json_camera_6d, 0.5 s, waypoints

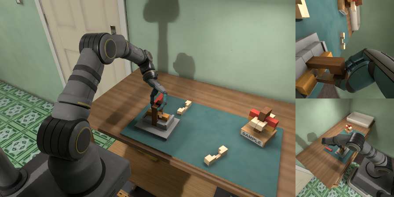R 36 35 848, -22 97 5, 84 22 -50, 18, tips 10 24 104, 17 54 106, 4 55 106. Base. Camera 1462, -4 -81 -58
{"arm": {"position": [0.036, 0.035, 0.848], "rotation": [0.494, 0.072, 0.866, 0.840, 0.217, -0.497], "gripper": 0.018, "thumb": [0.010, 0.024, 0.104], "index": [0.017, 0.054, 0.106], "middle": [0.004, 0.055, 0.106]}, "base": [0.000, 0.000, 0.000]}

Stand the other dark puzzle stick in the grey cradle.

{"arm": {"position": [0.040, 0.031, 0.854], "rotation": [0.498, 0.062, 0.865, 0.839, 0.218, -0.498], "gripper": 0.003, "thumb": [0.013, 0.048, 0.095], "index": [0.017, 0.040, 0.101], "middle": [0.004, 0.046, 0.102]}, "base": [0.000, 0.000, 0.000]}
